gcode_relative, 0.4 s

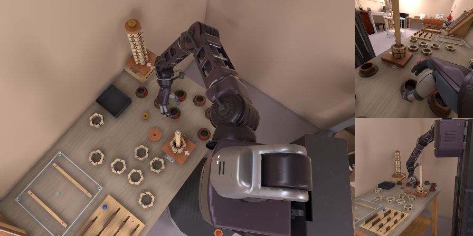R 248 -332 49, -51 26 -82, 45 89 0, 53, tips 12 7 105, 20 72 106, 5 72 105, -9 34 55, -18 33 50. Base. Camera 177 49 1083, 5 -31 -95, -99 -14 0

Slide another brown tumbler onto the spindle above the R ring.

G91 G1 X0.3 Y0.0 Z-19.5 A0.0 B0.0 C0.0 S43.4
M100 (thumb) -0.1 5.3 0.0
M100 (index) 0.0 -3.6 0.0
M100 (middle) 0.0 -5.2 0.0
